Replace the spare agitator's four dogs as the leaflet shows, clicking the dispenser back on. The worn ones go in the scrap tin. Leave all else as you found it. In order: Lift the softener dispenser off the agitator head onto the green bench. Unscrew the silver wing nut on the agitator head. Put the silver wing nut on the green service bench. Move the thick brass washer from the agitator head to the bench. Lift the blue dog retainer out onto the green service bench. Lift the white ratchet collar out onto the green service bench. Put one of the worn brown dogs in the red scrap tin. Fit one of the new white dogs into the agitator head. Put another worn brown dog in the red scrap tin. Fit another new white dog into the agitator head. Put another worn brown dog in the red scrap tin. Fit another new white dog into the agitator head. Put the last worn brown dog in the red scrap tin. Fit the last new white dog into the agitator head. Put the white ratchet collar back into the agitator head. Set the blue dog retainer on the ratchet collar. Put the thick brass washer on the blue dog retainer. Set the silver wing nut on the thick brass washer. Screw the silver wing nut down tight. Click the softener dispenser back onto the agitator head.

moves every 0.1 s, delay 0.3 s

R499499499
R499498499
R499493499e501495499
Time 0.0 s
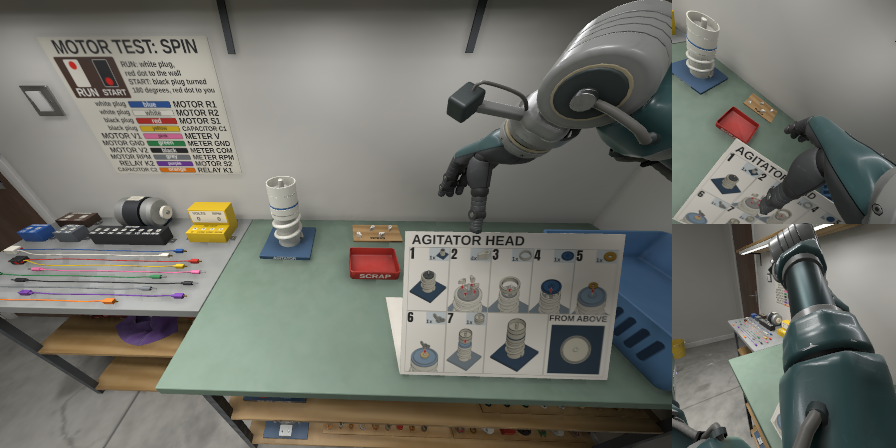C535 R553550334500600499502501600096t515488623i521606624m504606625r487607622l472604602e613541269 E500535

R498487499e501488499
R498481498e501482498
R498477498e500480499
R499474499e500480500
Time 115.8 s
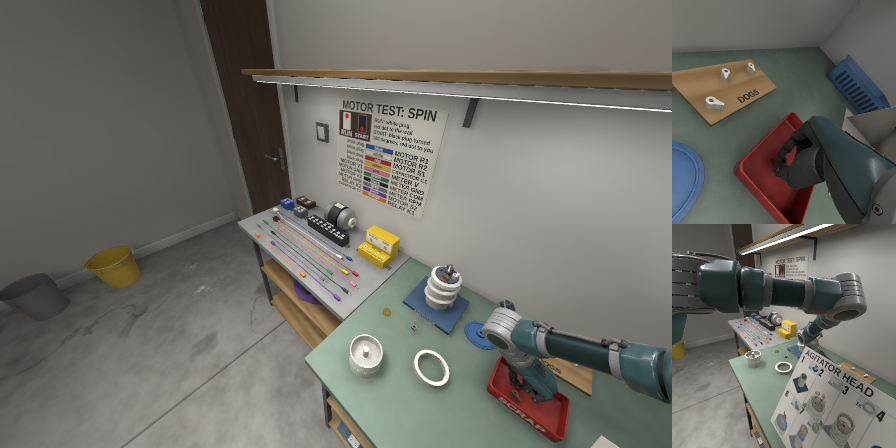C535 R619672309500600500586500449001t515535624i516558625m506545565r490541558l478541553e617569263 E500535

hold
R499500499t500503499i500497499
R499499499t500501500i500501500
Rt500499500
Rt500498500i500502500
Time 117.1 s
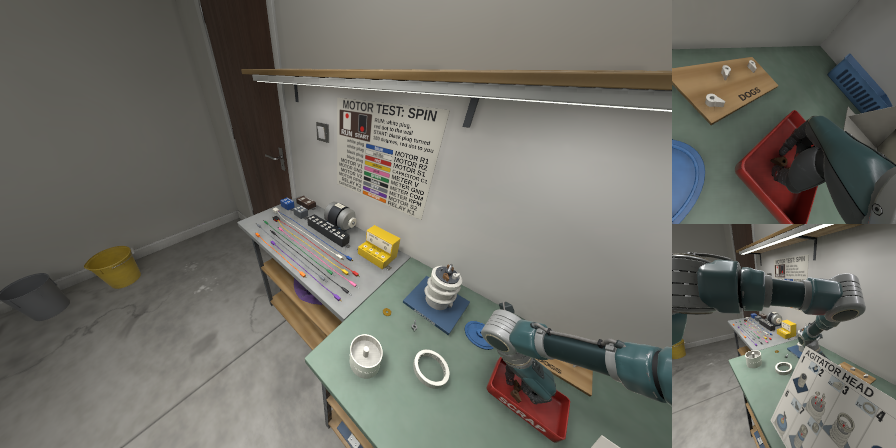C535 R619672309500600500586500449010t515529624i515564625m507545565r490541558l478541553e617569263 E500535

R499480499t500495500m500500503r501498503l501498503
R500473499500499500500m500500502r501498503l501498503
R504471500500496500500m500500502r500500502l500500502
R518473504500489500500m500500502r500500502l500500502
R532478508500480499500m500500502r500500502
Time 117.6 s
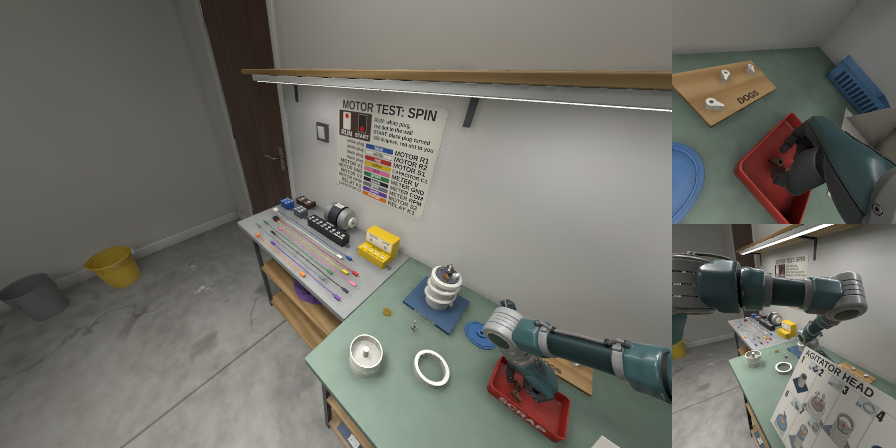C535 R619668309500600500586500449016t515525624i515569625m507544569r490540561l479539555e618568261 E500535

R543487510500474499500m500500502r500500502l501500502
R547495511500470500500m500500502
R549498512500469500500m500500502r500501501
R550499512500468499500m500500502r500501501l500501501
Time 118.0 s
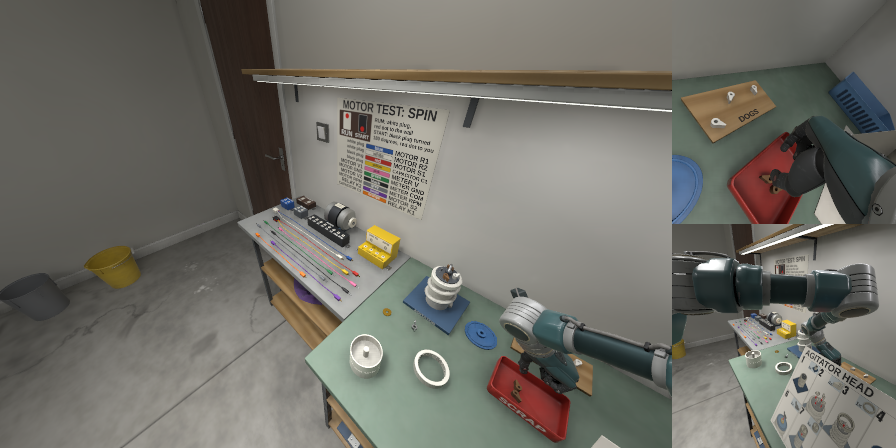C535 R629657311500600500595500468018t515524624i515570625m507544571r491539564l479539558e622564250 E500535

R550499512500468499500
R549500511500469499500l500500501
R546503511501471500500
R541507510501473500500
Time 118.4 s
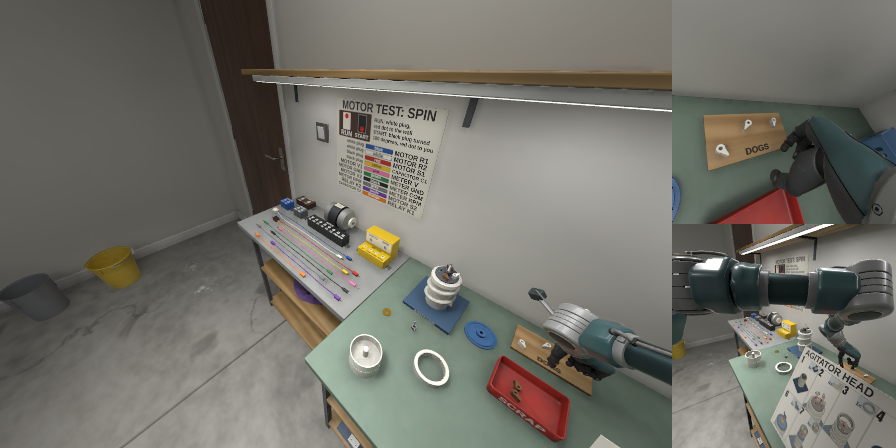C535 R649657317499600499599501512018t515524624i515570625m507544573r491540565l479539559e623563242 E500535

R526513506501483499500e498504516
R510516503501493499500
R500510501
R499504499
